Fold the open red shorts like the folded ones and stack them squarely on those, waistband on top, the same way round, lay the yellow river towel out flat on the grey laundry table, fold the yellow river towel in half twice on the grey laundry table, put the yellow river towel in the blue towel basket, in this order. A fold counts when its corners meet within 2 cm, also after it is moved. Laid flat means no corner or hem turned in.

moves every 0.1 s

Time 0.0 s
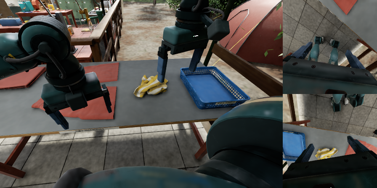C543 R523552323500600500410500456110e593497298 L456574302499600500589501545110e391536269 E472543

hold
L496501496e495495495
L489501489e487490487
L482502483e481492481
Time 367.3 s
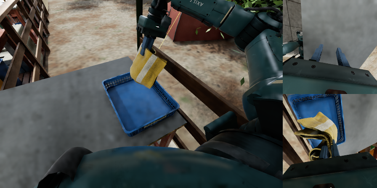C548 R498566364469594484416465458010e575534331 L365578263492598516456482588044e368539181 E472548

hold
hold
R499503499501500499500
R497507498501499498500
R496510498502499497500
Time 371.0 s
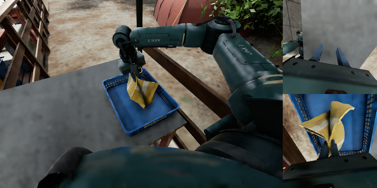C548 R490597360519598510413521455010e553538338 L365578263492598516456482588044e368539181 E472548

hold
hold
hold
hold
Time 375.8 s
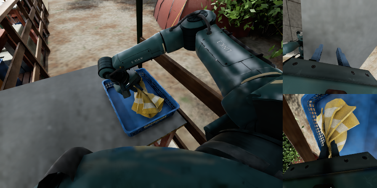C548 R495606350552581527428559463010e536534338 L365578263492598516456482588044e368539181 E472548

R504496503501500498500
R505496502
R505496502
R505497503501500498500
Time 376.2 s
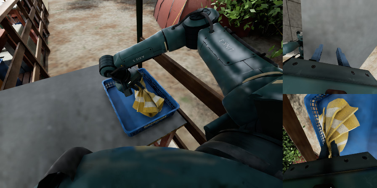C548 R497604351553580528429560463010e537533338 L365578263492598516456482588044e368539181 E472548

R505498503
R505499503
R506499503500500499500
R506499503
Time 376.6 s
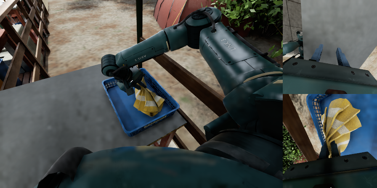C548 R499604352555579528430561463010e538532338 L365578263492598516456482588044e368539181 E472548

R505500502501500498500
R505500502
R505500503
R506500503
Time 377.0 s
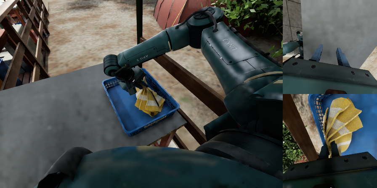C548 R501604353556578528431563464010e540532338 L365578263492598516456482588044e368539181 E472548

R506501503
R505501503501500499500
R505501503
R505501502501500498500
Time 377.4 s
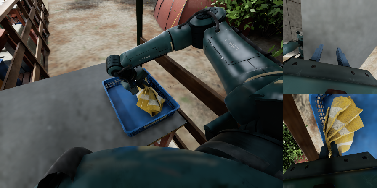C548 R503604354556578529431563464010e542532339 L365578263492598516456482588044e368539181 E472548

R505502502
R503503501501500498500
R501505500
R499505500501499498500
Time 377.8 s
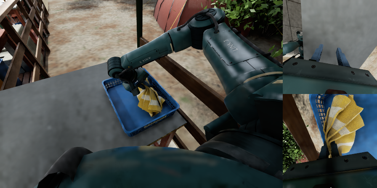C548 R505606354558576529432565465010e541533339 L365578263492598516456482588044e368539181 E472548

R497505499
R497505499501500499500
R497505499501500499500
R497504499
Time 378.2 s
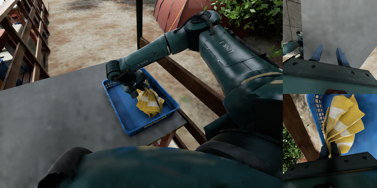C548 R503608354559575531434566465010e539535339 L365578263492598516456482588044e368539181 E472548

R497504498500500499500
R496504498
R496503498501500499500
R495503498
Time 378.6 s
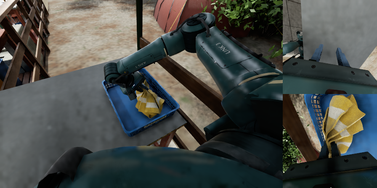C548 R502609353559575531434567465010e537536339 L365578263492598516456482588044e368539181 E472548

R495503498
R495503498
R495502498
R495501499
